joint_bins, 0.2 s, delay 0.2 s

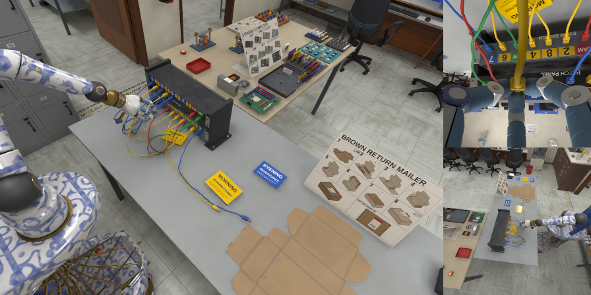R joints -76 41 -61 120 7 2 -17, 582 120 222, 70 -22 -68, 58 74 35, 5, tips 0 -13 145, 12 7 145, -3 1 145. Torso joints 584. Base. Camera 166 -582 944, 52 38 -77, 67 -74 8

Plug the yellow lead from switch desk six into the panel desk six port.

162 137 157 106 113 119 124 0 128 128 128 128 128 128 128 128 128 128 128 128 128
